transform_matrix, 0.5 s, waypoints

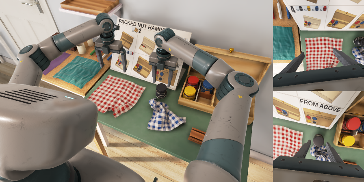R 678 -42 894, 0 0 -100, -8 -100 0, 68. L 683 236 926, 0 0 -100, 0 -100 0, 128. Base. Camera 28 -169 1569, 61 26 -75, 33 -94 -5
right matrix: 0.997 -0.081 0.004 0.678 -0.081 -0.997 -0.002 -0.042 0.004 0.001 -1.000 0.894; gripper: 0.068
left matrix: 1.000 0.001 -0.002 0.683 0.001 -1.000 -0.001 0.236 -0.002 0.001 -1.000 0.926; gripper: 0.128
base: 0.000 0.000 0.000

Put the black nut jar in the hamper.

right matrix: 0.997 -0.073 0.001 0.678 -0.073 -0.997 -0.003 -0.043 0.001 0.003 -1.000 0.853
left matrix: 1.000 0.001 -0.001 0.683 0.001 -1.000 0.000 0.236 -0.001 0.000 -1.000 0.926
